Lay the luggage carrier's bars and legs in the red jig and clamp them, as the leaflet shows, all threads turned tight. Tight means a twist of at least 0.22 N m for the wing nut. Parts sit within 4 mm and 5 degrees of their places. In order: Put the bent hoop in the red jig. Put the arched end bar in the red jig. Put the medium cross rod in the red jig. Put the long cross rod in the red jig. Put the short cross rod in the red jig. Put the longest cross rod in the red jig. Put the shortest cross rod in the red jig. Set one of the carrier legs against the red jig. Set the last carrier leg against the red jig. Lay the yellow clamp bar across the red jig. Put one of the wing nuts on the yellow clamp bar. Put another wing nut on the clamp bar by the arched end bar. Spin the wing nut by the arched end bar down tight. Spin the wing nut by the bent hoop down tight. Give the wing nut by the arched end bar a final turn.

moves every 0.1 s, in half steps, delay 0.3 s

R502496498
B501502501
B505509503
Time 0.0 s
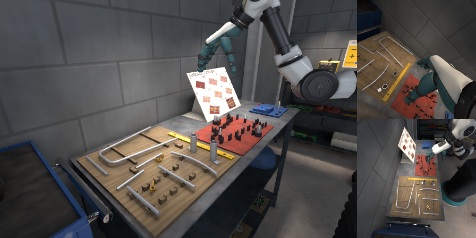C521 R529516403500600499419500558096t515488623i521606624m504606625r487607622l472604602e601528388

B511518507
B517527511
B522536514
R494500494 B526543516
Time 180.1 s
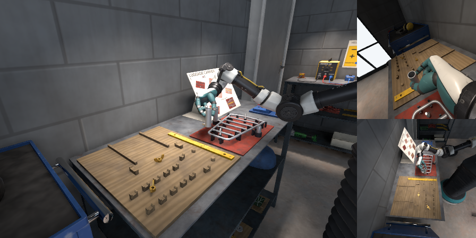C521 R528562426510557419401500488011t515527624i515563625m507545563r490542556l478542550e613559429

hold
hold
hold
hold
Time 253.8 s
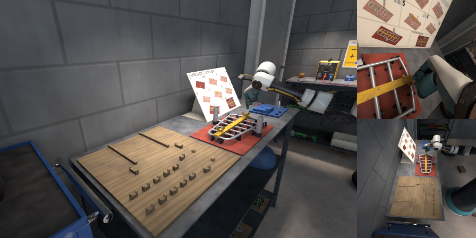C521 R591575484500600499501501600000t521544580i517548625m506543574r490541566l478538560e645551402

hold
R504496498502502498500
hold
hold
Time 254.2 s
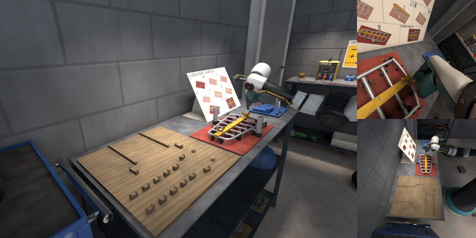C521 R592576484500600499522501598000t521544580i517548625m506543574r490541566l478538560e635552399

hold
R504510496500502502500
R504522498
R504530498
R504526494
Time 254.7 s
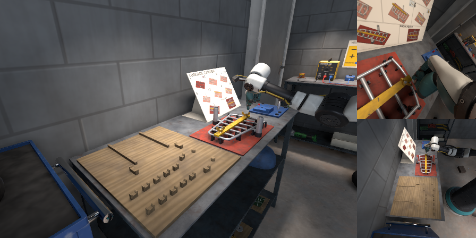C521 R592576484501600500523500597000t521544580i517548625m506543574r490541566l478538560e635552399

R507514478
R510502461
R500494454
R484496457
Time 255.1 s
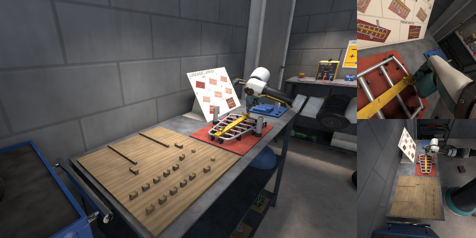C521 R592581485500600500524500597000t521544580i517548625m506543574r490541566l478538560e636555399

R465496472
R455496490i500496499
R457496512
R463496530i500497499
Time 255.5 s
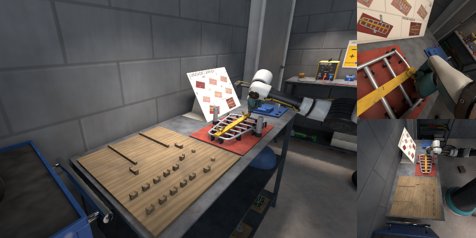C521 R592583478500600500523500597000t521544580i517551626m506543574r490541566l478538560e643558399

R484498539
R506500542
R530500533
R545498520i499503501
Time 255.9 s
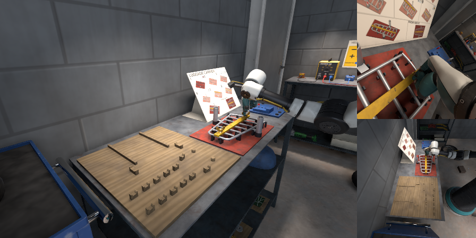C521 R584582479500600500524501597000t521544580i518545624m506543574r490541566l478538560e630556395

R550496500i499504501
R547494480
R530494461i499503501
R512494449i499503501
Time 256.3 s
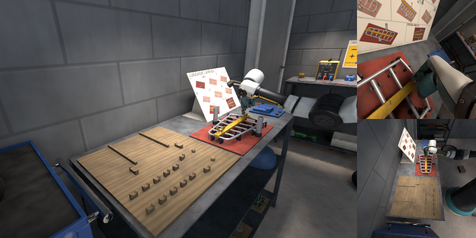C521 R587583485500600499523501597000t521544580i518544623m506543574r490541566l478538560e628553397

R488496453i499504501
R470496463
R457498482
R454498502
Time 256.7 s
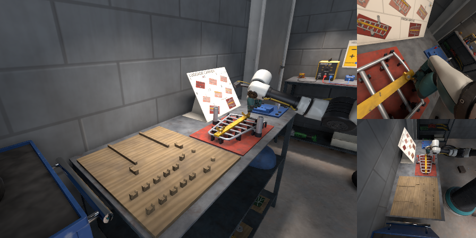C521 R593583482500600500524500597000t521544580i517547624m506543574r490541566l478538560e642557399

R463498522
R476498535
R500498542i499503501
R520498539
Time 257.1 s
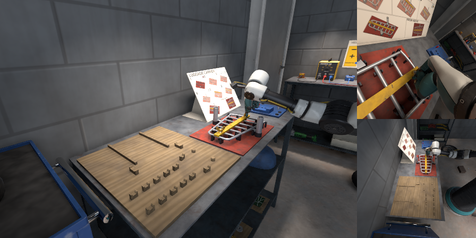C521 R588583476500600500524500597000t521544580i517548625m506543574r490541566l478538560e635558396

R541498526
R550498508i499505501
R547494484
R536494466i499505501
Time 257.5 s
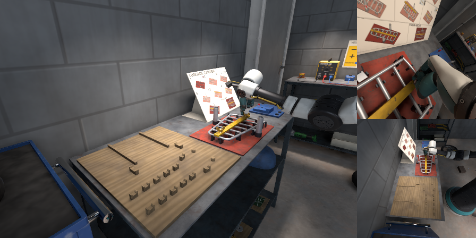C521 R584583484500600499523501597000t521544580i518546624m506543574r490541566l478538560e626553396

R518494451i499505502
R498496450i499505502
R474496459
R461498474i499500500
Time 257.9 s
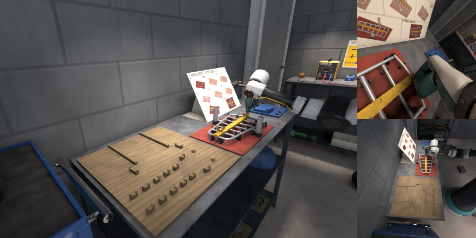C521 R592583483500600500523500597000t521544580i517548624m506543574r490541566l478538560e638556399

R456498496i500498499
R457496514i500498499
R462496534i500499500
R482498545i500501500
